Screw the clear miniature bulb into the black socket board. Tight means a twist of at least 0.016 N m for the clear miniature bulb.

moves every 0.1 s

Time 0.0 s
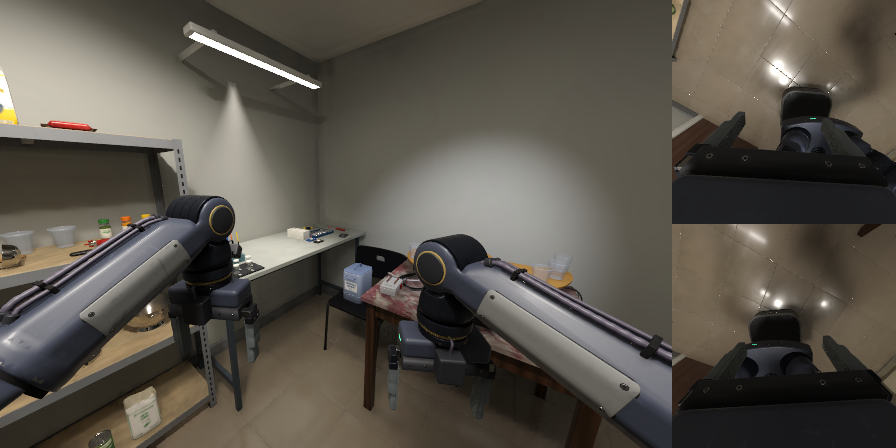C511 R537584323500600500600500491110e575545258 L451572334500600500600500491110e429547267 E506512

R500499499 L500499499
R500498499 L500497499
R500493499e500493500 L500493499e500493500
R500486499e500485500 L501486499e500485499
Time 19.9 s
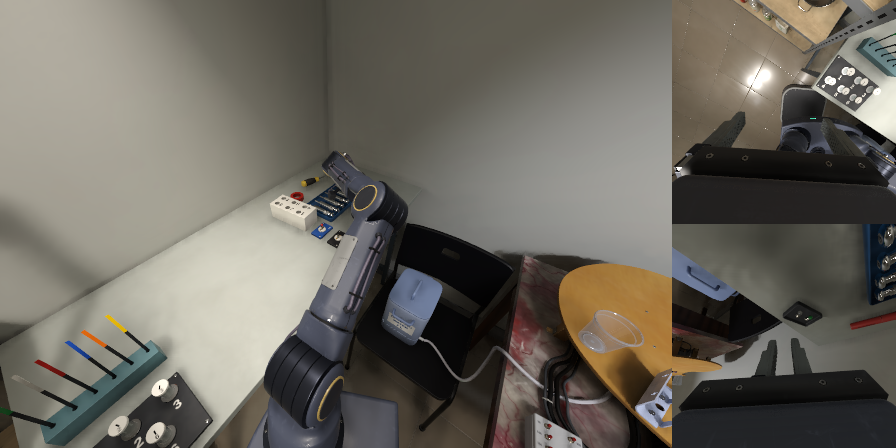C540 R533629436562575525462501592020e522572348 L394562187500600500515500599110e459536161 E420541

hold
R500498500
hold
hold
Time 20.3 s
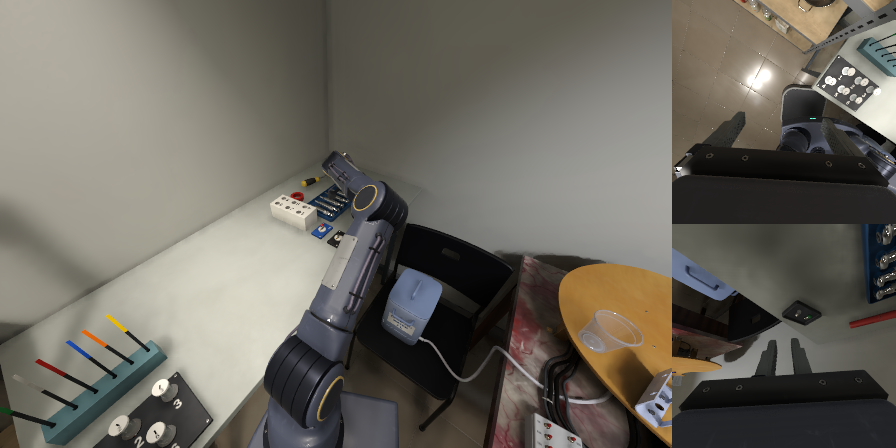C540 R533628436562574526462500592020e522571348 L394562187500600500515500599110e459536161 E420541

hold
hold
R500498498
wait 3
R506510508500501500500
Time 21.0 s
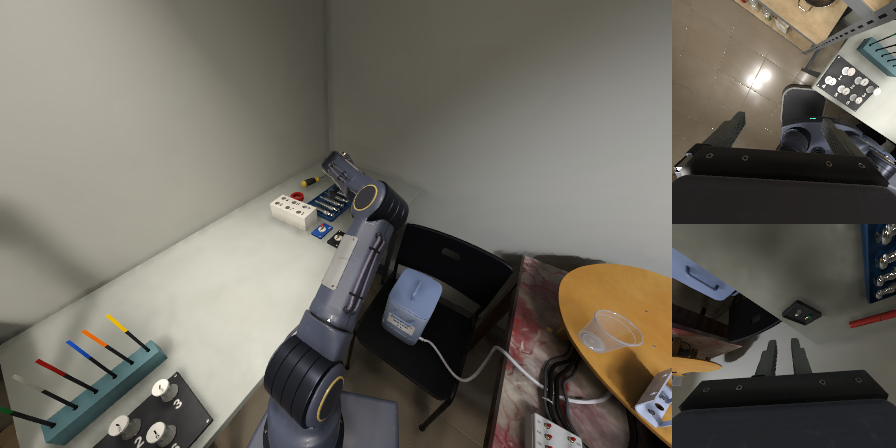C540 R533628436562574526462500592020e522571348 L394562187500600500515500599110e459536161 E420541

R512521517500502500500
R514527521500503500500
R514526521500503500500
R514525520500503500500
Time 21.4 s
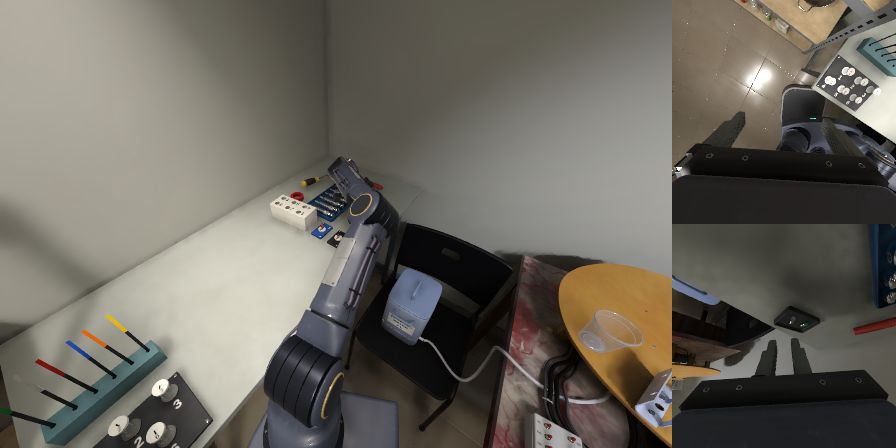C540 R538639444563575523466500594020e520584356 L394562187500600500515500599110e459536161 E420541

R513524518501503500500
R508515512501502499500
hold
R501499500
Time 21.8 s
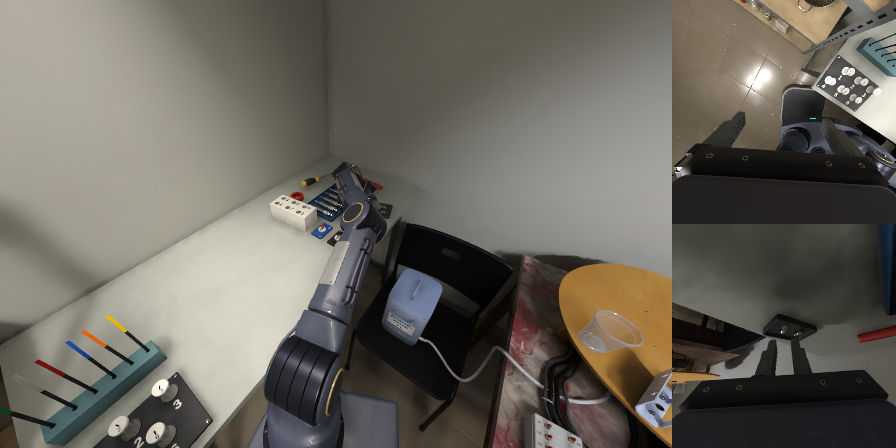C540 R542646450564574521469500595020e516593361 L394562187500600500515500599110e459536161 E420541

hold
hold
hold
R506504501
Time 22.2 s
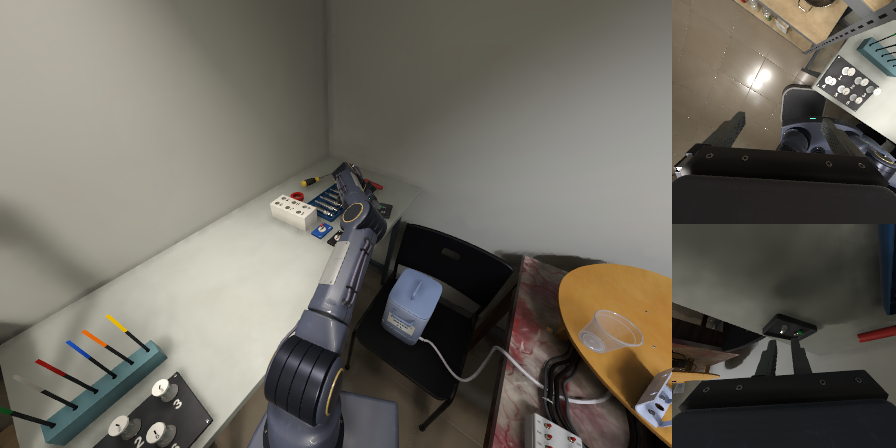C540 R542646450564574521468500595020e516593361 L394562187500600500515500599110e459536161 E420541

R512510503
R515514504
R515514504
R510510503
